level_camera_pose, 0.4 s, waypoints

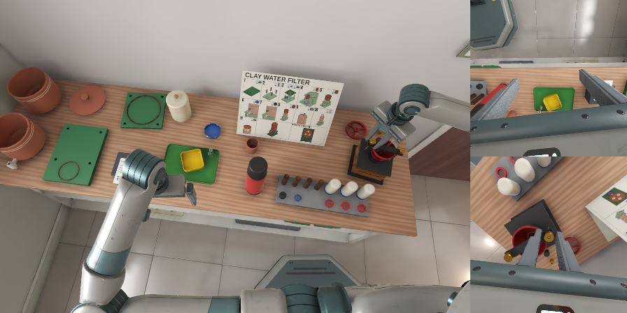R 498 945 470, 0 100 0, -55 0 84, 30. L -190 833 221, 0 100 0, -100 0 -1, 128. Base. Camera 1827, 0 92 40, 100 0 0
R624736368500600500445500584030 L452708305500600500400500499128 B500500500

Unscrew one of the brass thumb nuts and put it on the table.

R624736368500600500540500592030
